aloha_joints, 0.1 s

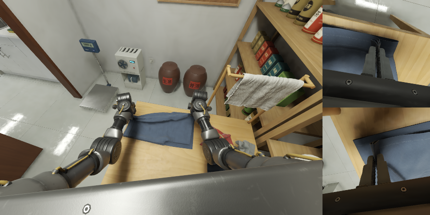R joints 23 1 -5 75 24 -95 89, 563 -276 870, 5 -1 -100, -94 32 -5, 6. L joints 31 -7 -12 58 22 -90 62, 588 164 853, -1 0 -100, 95 -33 0, 5. Torso joints 915. Base. Head -6 54. Camera 122 -7 1601, 58 -6 -81, -10 -100 0
[0.536, -0.125, -0.201, 1.018, 0.386, -1.572, 1.089, 0.05, 0.403, 0.021, -0.090, 1.311, 0.424, -1.666, 1.555, 0.05, 0.915, 0.000, 0.000, 0.000, -0.098, 0.949]

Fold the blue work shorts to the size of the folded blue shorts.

[0.587, -0.149, -0.160, 0.875, 0.361, -1.474, 1.096, 0.04, 0.481, -0.004, -0.022, 1.104, 0.391, -1.566, 1.531, 0.04, 0.915, 0.000, 0.000, 0.000, -0.098, 0.948]
